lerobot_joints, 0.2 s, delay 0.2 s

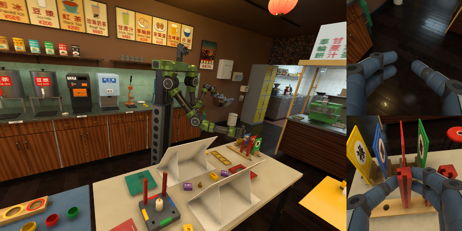R joints -9 37 53 67 -93 18, 716 69 169, 46 73 -50, 85 -52 2, 12, tips 0 -14 145, 12 15 147, -12 15 147. L joints 72 13 142 30 -94 100, 263 685 410, 9 82 -56, 99 -10 0, 20, tips 0 19 145, 12 -18 147, -12 -18 146. Torso joints 659. Base. Camera 706 -1282 722, -45 84 -31, 87 50 7
{"right_j1.pos": -8.5, "right_j2.pos": 36.8, "right_j3.pos": 53.0, "right_j4.pos": 66.7, "right_j5.pos": -93.2, "right_j6.pos": 17.8, "right_grip.pos": 10, "right_thumb_x.pos": 0.0, "right_thumb_y.pos": -14.1, "right_thumb_z.pos": 145.0, "right_index_x.pos": 11.5, "right_index_y.pos": 15.2, "right_index_z.pos": 146.6, "right_middle_x.pos": -11.5, "right_middle_y.pos": 15.0, "right_middle_z.pos": 147.1, "left_j1.pos": 72.4, "left_j2.pos": 12.6, "left_j3.pos": 142.0, "left_j4.pos": 30.3, "left_j5.pos": -93.5, "left_j6.pos": 100.0, "left_grip.pos": 16, "left_thumb_x.pos": 0.0, "left_thumb_y.pos": 18.9, "left_thumb_z.pos": 145.4, "left_index_x.pos": 11.5, "left_index_y.pos": -18.3, "left_index_z.pos": 146.7, "left_middle_x.pos": -11.5, "left_middle_y.pos": -18.2, "left_middle_z.pos": 146.2, "t1.pos": 658.6, "forward.pos": 0.0, "left.pos": 0.0, "turn_left.pos": 0.0}

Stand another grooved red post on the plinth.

{"right_j1.pos": -8.6, "right_j2.pos": 36.3, "right_j3.pos": 60.2, "right_j4.pos": 67.2, "right_j5.pos": -95.8, "right_j6.pos": 24.0, "right_grip.pos": 0, "right_thumb_x.pos": 0.0, "right_thumb_y.pos": 1.9, "right_thumb_z.pos": 138.0, "right_index_x.pos": 11.5, "right_index_y.pos": 2.5, "right_index_z.pos": 142.0, "right_middle_x.pos": -11.5, "right_middle_y.pos": 0.1, "right_middle_z.pos": 141.3, "left_j1.pos": 72.4, "left_j2.pos": 12.6, "left_j3.pos": 142.0, "left_j4.pos": 30.3, "left_j5.pos": -93.5, "left_j6.pos": 100.0, "left_grip.pos": 16, "left_thumb_x.pos": 0.0, "left_thumb_y.pos": 18.9, "left_thumb_z.pos": 145.9, "left_index_x.pos": 11.5, "left_index_y.pos": -18.5, "left_index_z.pos": 146.5, "left_middle_x.pos": -11.5, "left_middle_y.pos": -18.1, "left_middle_z.pos": 146.8, "t1.pos": 658.6, "forward.pos": 0.0, "left.pos": 0.0, "turn_left.pos": 0.0}
